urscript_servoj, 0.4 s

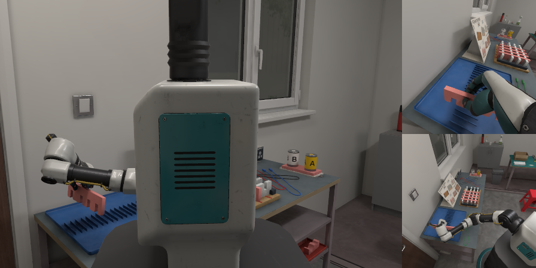R joints 9 45 92 -1 -108 136, 371 -622 152, 33 -34 -88, -73 -69 -1, 9, tips 16 35 123, 21 59 125, 5 59 125, -10 40 67, -21 39 59. Torso joints 408. Base. Camera 3 515 568, -6 -98 -19, -100 5 1
servoj([0.1657, 0.7774, 1.6064, -0.0217, -1.8909, 2.3710])
rq_move(232)
set_thumb([0.016, 0.035, 0.123])
set_index([0.021, 0.059, 0.125])
set_middle([0.005, 0.059, 0.125])
set_ring([-0.010, 0.040, 0.067])
set_little([-0.021, 0.039, 0.059])
set_torso([0.408])
set_base([0.000, 0.000, 0.0000])

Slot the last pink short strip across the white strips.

servoj([0.1310, 0.8136, 1.6520, 0.0226, -1.9023, 2.3862])
rq_move(255)
set_thumb([0.016, 0.042, 0.121])
set_index([0.020, 0.055, 0.124])
set_middle([0.005, 0.056, 0.124])
set_base([0.000, 0.000, 0.0005])
